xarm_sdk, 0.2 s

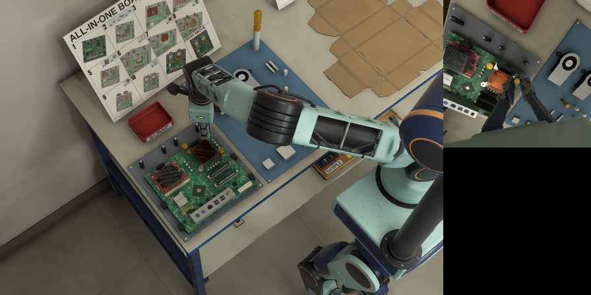R 510 238 72, 0 -1 -100, 72 -69 1, 15. Base. Camera -184 678 1521, 38 -27 -88, -61 -80 -2
arm.set_servo_cartesian([509.6, 237.9, 71.7, 179.6, 0.2, 46.4])
arm.set_gripper_position(90)
base.move(0.0, 0.0, 0.0)

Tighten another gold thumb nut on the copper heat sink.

arm.set_servo_cartesian([512.9, 237.8, 73.8, 178.8, -0.6, 21.9])
arm.set_gripper_position(0)
base.move(0.1, 0.1, 0.0)
